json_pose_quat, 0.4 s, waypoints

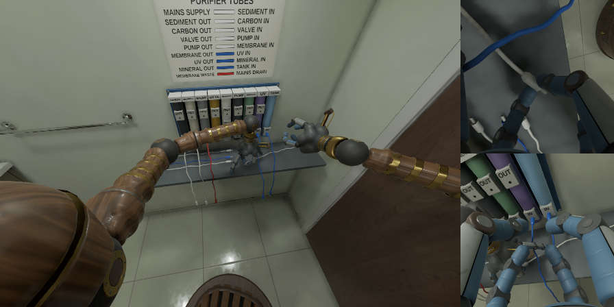R 760 -106 1160, 78 50 -36, -9 -49 -87, 40, tips 0 -30 179, 30 0 179, 0 30 179, -30 0 179. L 764 91 884, 0 0 -100, -61 -80 0, 7, tips 0 12 179, 128 1 172, 0 -14 179, -116 0 177. Base. Head 15 44. Camera 117 20 1587, 69 19 -70, 26 -97 0
{"right": {"position": [0.760, -0.106, 1.160], "rotation": [0.436, -0.785, 0.253, -0.359], "gripper": 0.040, "thumb": [0.000, -0.030, 0.179], "index": [0.030, 0.000, 0.179], "middle": [0.000, 0.030, 0.179], "ring": [-0.030, 0.000, 0.179]}, "left": {"position": [0.764, 0.091, 0.884], "rotation": [0.001, -0.947, 0.320, 0.003], "gripper": 0.007, "thumb": [0.000, 0.012, 0.179], "index": [0.128, 0.001, 0.172], "middle": [0.000, -0.014, 0.179], "ring": [-0.116, 0.000, 0.177]}, "base": [0.000, 0.000, 0.000], "head": [0.263, 0.766]}

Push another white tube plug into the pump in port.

{"right": {"position": [0.760, -0.106, 1.159]}, "left": {"position": [0.762, 0.091, 0.894], "rotation": [0.000, -0.948, 0.318, 0.003], "gripper": 0.000, "thumb": [0.000, -0.008, 0.166], "index": [0.130, 0.000, 0.170], "middle": [0.000, 0.015, 0.159]}, "head": [0.261, 0.767]}
